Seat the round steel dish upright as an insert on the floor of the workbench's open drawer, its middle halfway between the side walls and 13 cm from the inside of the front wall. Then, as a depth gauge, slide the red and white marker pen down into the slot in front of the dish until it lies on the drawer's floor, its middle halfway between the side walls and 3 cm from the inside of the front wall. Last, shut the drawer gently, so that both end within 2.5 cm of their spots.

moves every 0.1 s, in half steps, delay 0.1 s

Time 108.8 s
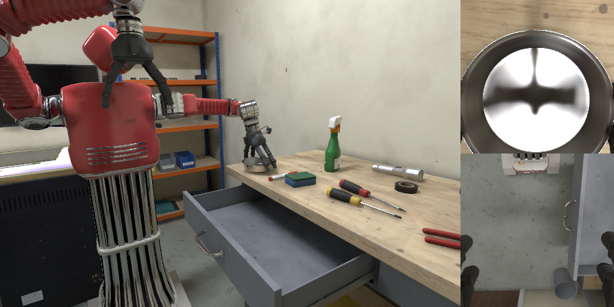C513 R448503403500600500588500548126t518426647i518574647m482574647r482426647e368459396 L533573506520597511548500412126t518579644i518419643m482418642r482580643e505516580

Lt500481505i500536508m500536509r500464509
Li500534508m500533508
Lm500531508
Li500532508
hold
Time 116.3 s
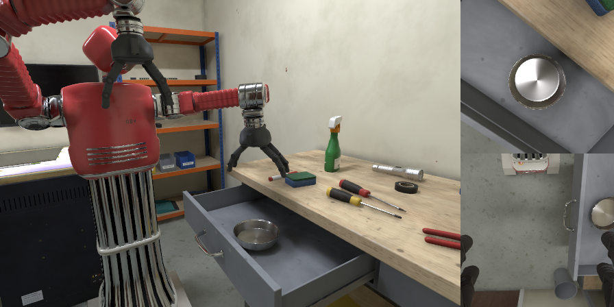C513 R448503403500600500588500548126t518426647i518574647m482574647r482426647e368460396 L525559437506599512592499460126t519589637i518411637m482411637r482590637e528501511

L537480563494462502500
L537488563494462502500
L538492565496462500500
L538496565496464500500
L538498565496462500500
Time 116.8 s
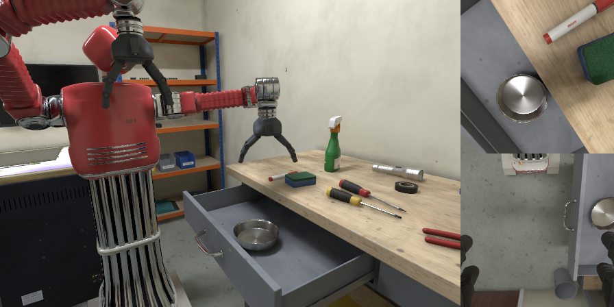C513 R448503403500600500588500548126t518426647i518574647m482574647r482426647e368460396 L536556455501600507600499498126t519589637i518411637m482411637r482590637e527503533

L538500565496462500500
L537502563496464500500
L538506565494462500500
L538512565495462498500
L534522560495466498500
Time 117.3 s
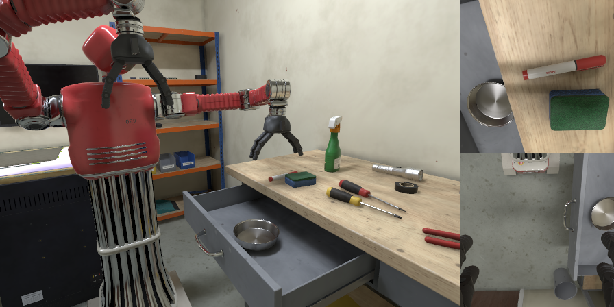C513 R448503403500600500588500548126t518426647i518574647m482574647r482426647e368460396 L545557471499600502595500531126t519589637i518411637m482411637r482590637e524507547

L531532553497470497500
L521538537497480499500
L509536518
L502522506500498500500
hold
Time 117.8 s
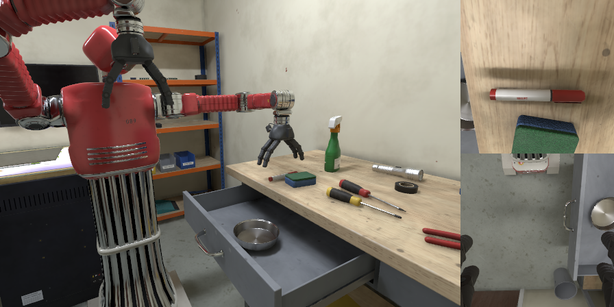C513 R448503403500600500588500548126t518426647i518574647m482574647r482426647e368460396 L551566480500600500588500547126t519589637i518411637m482411637r482590637e520509557

hold
hold
L499512503
L499528503
L499536503
L499536503500502500500
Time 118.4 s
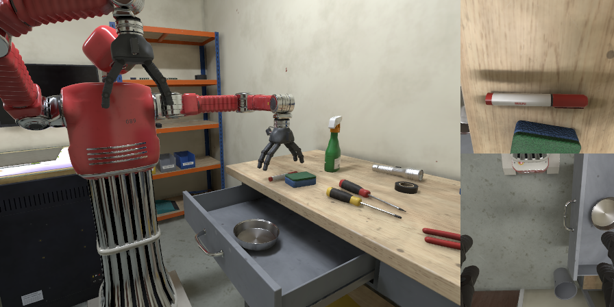C513 R448503403500600500588500548126t518426647i518574647m482574647r482426647e368460396 L551571481500600500588500548126t519589637i518411637m482411637r482590637e520510557

L501528502
L501520502
L499508503
hold
hold
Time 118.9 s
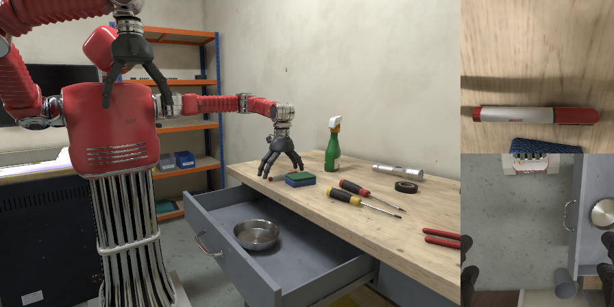C513 R448503403500600500588500548126t518426647i518574647m482574647r482426647e368460396 L551577481500600500588500547126t519589637i518411637m482411637r482590637e520510557

hold
Lm500504504r500496504
Lm500513506r500487506
Lm500513506r500487506
Lm500513506r500487506
Lm500513505r500487505
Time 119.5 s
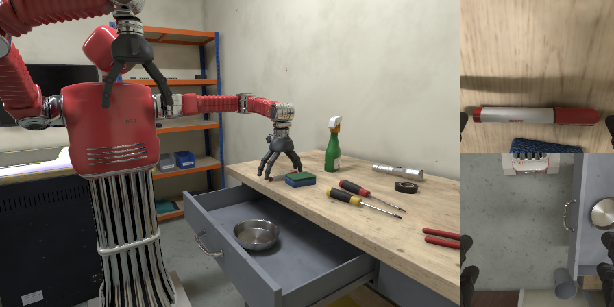C513 R448503403500600500588500548126t518426647i518574647m482574647r482426647e368460396 L551577481500600500588500547126t519589637i518411637m482421642r482580642e520510557

Lm500513504r500487504
Lm500513504r500487504
Lm500513504r500487504
hold
Lr500487504
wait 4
L500500500
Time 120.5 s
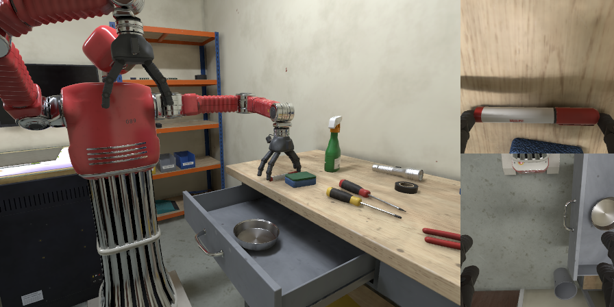C513 R448503403500600500588500548126t518426647i518574647m482574647r482426647e368460396 L551577481500600500588500547126t519589637i518411637m482427645r482573645e520510557

hold
hold
hold
L497474499
L493448494500502500500
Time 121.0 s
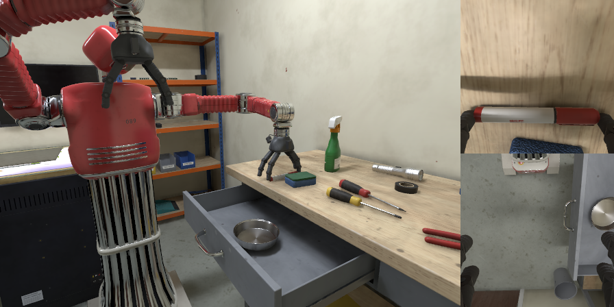C513 R448503403500600500588500548126t518426647i518574647m482574647r482426647e368460396 L551575481500600500588500547126t519589637i518411637m482427645r482573645e520510557

L484436480500512500500
L472438466500524500500
L465448453500534500500
L461462448500538500500e517484461
L456472446500538500500e518482457
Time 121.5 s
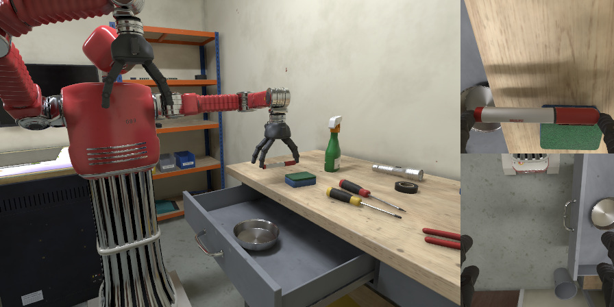C513 R448503403500600500588500548126t518426647i518574647m482574647r482426647e368459396 L544561471500600500597500525126t519589637i518411637m482427645r482573645e523508550

L457480448500536500500e515486456
L455486444500538500500e516490451
L455488444500538500500e515490449
L455492442500538500500e514488447
L455494444500538500500e512490446
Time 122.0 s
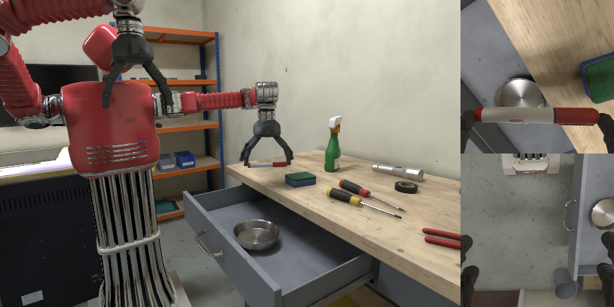C513 R448503403500600500588500548126t518426647i518574647m482574647r482426647e368459396 L532558456500600500600500491126t519589637i518411637m482427645r482573645e527504537

L455496442498538501500e511490444
L453498443498538501500e506490444
L455502444500538500500e505492445
L456506446500538500500e503494441
L456512446500538500500
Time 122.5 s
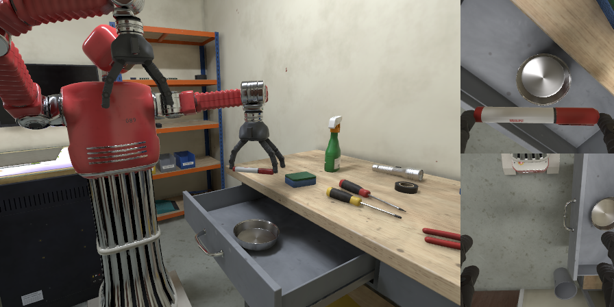C513 R448503403500600500588500548126t518426647i518574647m482574647r482426647e368459396 L521559442500600500591500459126t519589637i518411637m482427645r482573645e528502525

L457516444498538501500
L458522445498538501500
L460530451500536500500
L461540455500538500500
L468548461498538501500
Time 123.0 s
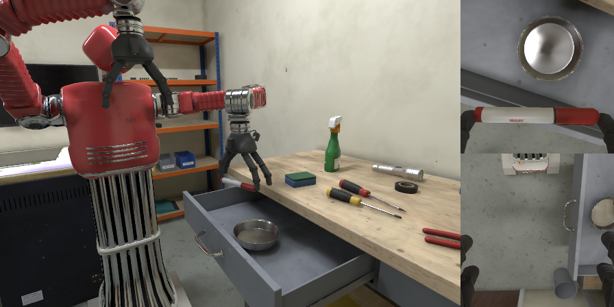C513 R448503403500600500588500548126t518426647i518574647m482574647r482426647e368459396 L509567426500600501569500427126t519589637i518411637m482427645r482573645e527504506

L475556469498536501500
L480568476498534501500e494520466
L486582486497524499500
L493594494499512498500
L496592500
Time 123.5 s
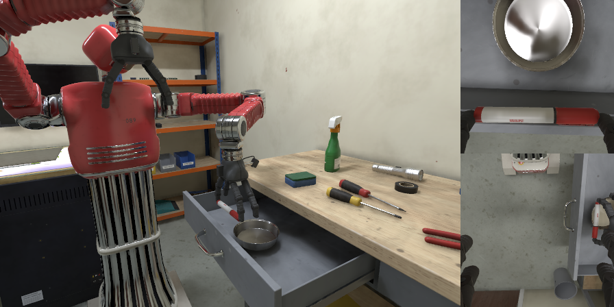C513 R448503403500600500588500548126t518426647i518574647m482574647r482426647e368459396 L504585420500600500549500413126t519589637i518411637m482427645r482573645e526509498

L498580501
L499564503
L499544503
L501522502
hold
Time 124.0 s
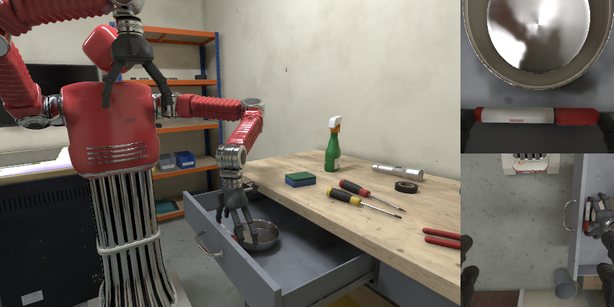C513 R448503403500600500588500548126t518426647i518574647m482574647r482426647e368459396 L504604420500600500548500412126t519589637i518411637m482427645r482573645e525518495

hold
hold
hold
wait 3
L498516501
L498536501
